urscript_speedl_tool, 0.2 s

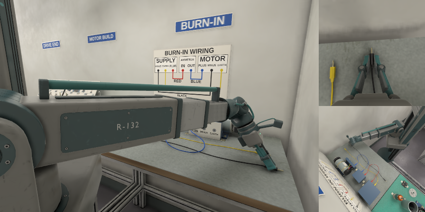R 392 316 545, 49 82 -30, -52 0 -85, 11. Base. Camera 337, 0 19 98, 100 0 0

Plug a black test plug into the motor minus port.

speedl(in_tool([0.045, -0.001, -0.064, 0.00, 0.00, 0.00]), a=5)
rq_move(255)
set_base([0.000, 0.000, 0.00])
